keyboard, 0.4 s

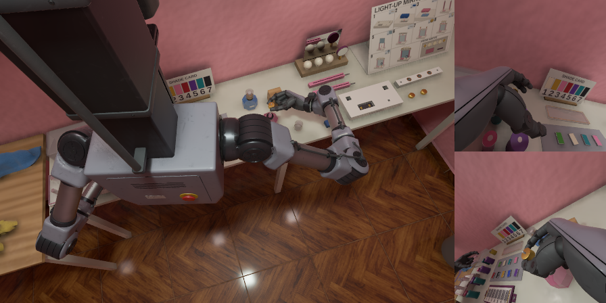R 97 1004 686, -93 25 -27, -22 19 96, 8, tips 15 30 124, 22 62 125, 5 45 63, -12 43 55, -28 40 51. L -465 1006 622, 71 57 41, 50 0 -87, 80, tips 15 1 124, 25 -94 126, 5 -95 125, -11 -40 66, -27 -38 60. Base. Camera 1148, -8 90 43, 100 9 0

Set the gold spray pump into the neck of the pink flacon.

R> a1 f28 l1 x8
